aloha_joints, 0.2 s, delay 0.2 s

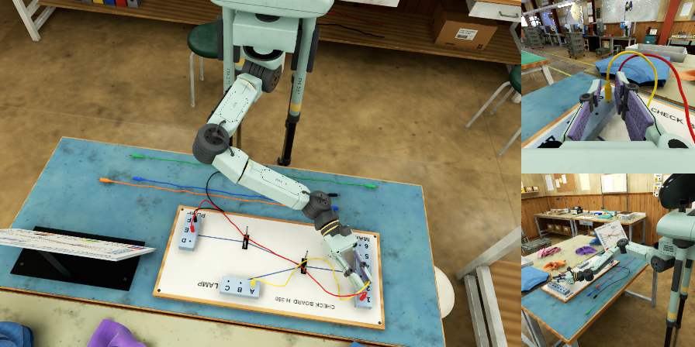R joints 22 93 -108 104 -11 -46 -71, 857 372 878, 81 58 -10, 58 -81 0, 23. Torso joints 591. Base. Camera 1247 90 1860, -58 -3 -82, -14 99 5
[0.382, 1.616, -1.883, 1.807, -0.192, -0.811, -1.231, 0.19, 0.591, 0.000, 0.000, 0.000]

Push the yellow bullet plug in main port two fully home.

[0.382, 1.615, -1.883, 1.806, -0.192, -0.811, -1.231, 0.00, 0.591, 0.000, 0.000, 0.000]
